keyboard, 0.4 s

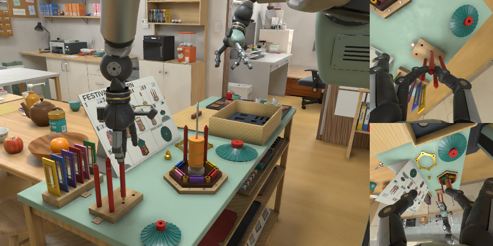R 170 183 1250, -32 87 -38, 75 -1 -66, 59, tips 0 -39 145, 23 102 130, 0 37 146, -23 102 129. L -162 347 717, 0 100 -1, 1 -1 -100, 7, tips 0 13 144, 23 -88 140, 0 -12 145, -23 -90 139. Base. Camera 1310, 0 33 94, 100 -1 0

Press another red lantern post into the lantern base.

L> d71 r20 w15 e8 x7 index 0 5 3 ring 0 5 3
